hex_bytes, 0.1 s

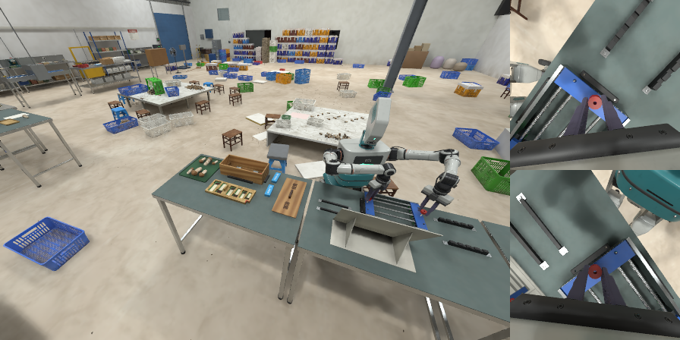R 759 915 907, -4 99 9, 93 0 37, 30. L 1041 917 789, 0 100 0, 42 0 -91, 31. Base. Camera 1007, -1 59 80, 100 1 0

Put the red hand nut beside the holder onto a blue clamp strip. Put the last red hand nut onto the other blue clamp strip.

7FC80182B800800800D797FA802829800800800D79800800800
